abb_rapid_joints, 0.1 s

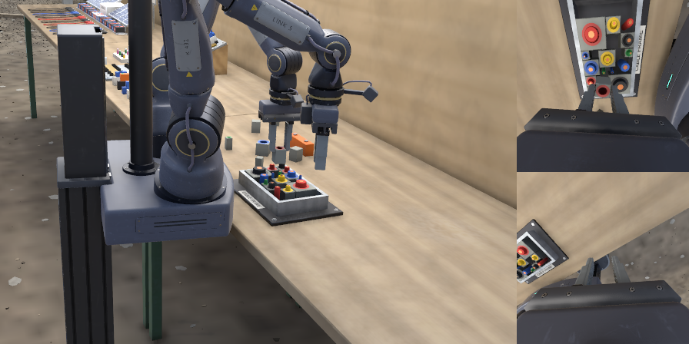R joints 17 -9 4 122 -21 63 13, 290 -322 1082, 0 0 -100, -30 -95 0, 33. L joints -15 29 16 123 -37 46 -30, 336 73 977, 1 0 -100, -100 -2 -1, 28. Torso joints 575. Base. Camera -196 -1515 1534, 27 90 -35, 96 -27 5
T_ROB_R: MoveAbsJ [17.5,-9.0,4.2,122.2,-21.1,63.4,13.1], vmax, fine, tool0;
T_ROB_R: g_MoveTo 33.2;
T_ROB_L: MoveAbsJ [-14.8,28.8,15.9,123.0,-36.7,45.8,-29.8], vmax, fine, tool0;
T_ROB_L: g_MoveTo 28.2;
Set_torso [575.1];
Set_base [0.0,0.0,0.0];

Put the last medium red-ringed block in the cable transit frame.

T_ROB_R: MoveAbsJ [17.5,-9.0,4.2,122.2,-21.1,63.4,13.0], vmax, fine, tool0;
T_ROB_L: MoveAbsJ [-22.9,32.8,16.4,121.0,-35.4,45.8,-18.2], vmax, fine, tool0;
T_ROB_L: g_MoveTo 18.3;
